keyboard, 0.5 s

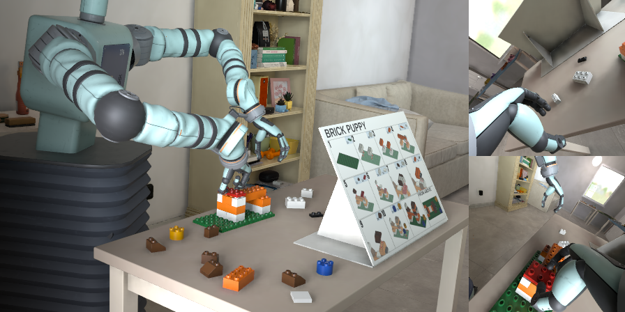R 10 397 1384, -25 94 22, 68 0 74, 16, tips 14 19 91, 14 59 92, 6 37 53. L 118 365 1659, 0 100 0, -97 0 25, 46, tips 12 -10 104, 17 -68 105, 3 -68 105. Base. Camera 467, 1 22 98, 100 -5 0

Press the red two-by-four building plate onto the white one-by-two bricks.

R> d1 f2 x15 L> x1
